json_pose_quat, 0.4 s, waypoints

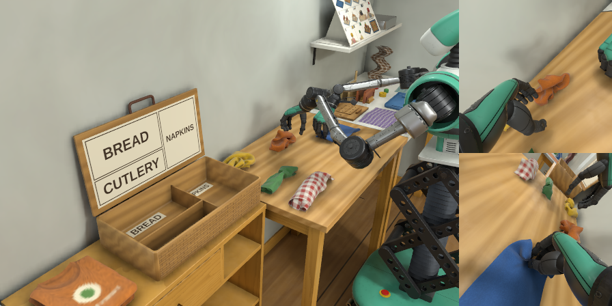R 541 -90 816, 2 -3 -100, 10 99 -2, 0, tips 16 39 126, 27 52 126, 4 52 127, -12 47 121, -28 49 109. L 583 129 918, 0 0 -100, -98 18 0, 50, tips 15 -14 125, 21 -79 125, 4 -79 126, -13 -79 122, -28 -82 110. Base. Camera -219 1688 1712, 53 -71 -46, -80 -59 0
{"right": {"position": [0.541, -0.090, 0.816], "rotation": [0.010, 0.050, 0.999, -0.013], "gripper": 0.000, "thumb": [0.016, 0.039, 0.126], "index": [0.027, 0.052, 0.126], "middle": [0.004, 0.052, 0.127], "ring": [-0.012, 0.047, 0.121], "little": [-0.028, 0.049, 0.109]}, "left": {"position": [0.583, 0.129, 0.918], "rotation": [0.000, -0.639, 0.769, -0.001], "gripper": 0.050, "thumb": [0.015, -0.014, 0.125], "index": [0.021, -0.079, 0.125], "middle": [0.004, -0.079, 0.126], "ring": [-0.013, -0.079, 0.122], "little": [-0.028, -0.082, 0.110]}, "base": [0.000, 0.000, 0.000]}

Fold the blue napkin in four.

{"right": {"position": [0.539, -0.093, 0.824], "rotation": [0.007, 0.049, 0.999, -0.014], "thumb": [0.018, 0.073, 0.110], "index": [0.020, 0.036, 0.119], "middle": [0.005, 0.039, 0.121], "little": [-0.028, 0.048, 0.109]}, "left": {"position": [0.584, 0.129, 0.918], "middle": [0.004, -0.080, 0.125], "little": [-0.028, -0.082, 0.109]}}
